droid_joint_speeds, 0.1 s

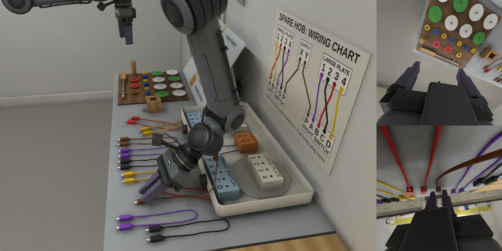R joints 40 54 -111 68 -65 12 111, 71 -464 27, -73 10 -68, -13 -99 0, 17. L joints -38 7 -6 140 9 -101 0, 214 239 215, 0 0 -100, 0 -100 0, 94. Torso joints 787. Base. Camera -61 -1012 589, 35 77 -54, 91 -40 1

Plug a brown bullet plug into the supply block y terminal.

[-0.04, -0.04, 0.00, -0.06, 0.03, 0.01, -0.01, 0.82, 0.00, 0.00, 0.00, 0.00, 0.00, 0.00, 0.00, 0.00, 0.000, 0.000, 0.000, 0.00]
